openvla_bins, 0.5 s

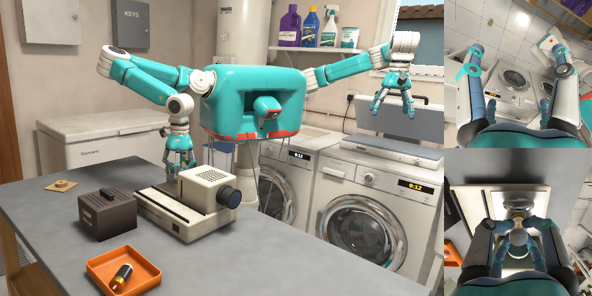R -141 73 1049, -6 96 29, 100 5 3, 21, tips 0 -16 122, 18 0 122, 0 18 122, -17 0 122. L 551 -119 1053, -5 96 29, -90 8 -43, 126, tips 0 73 123, 73 0 123, 0 -73 123, -73 0 123. Base. Camera 499, 5 -96 -29

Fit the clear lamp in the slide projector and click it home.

128 124 127 128 128 128 13 128 128 128 128 128 128 128 128 128 128 128 128 128 128 128 128 128 128 255 128 128 128 128 128 128 128 128 128 128 128 128 128 128 128
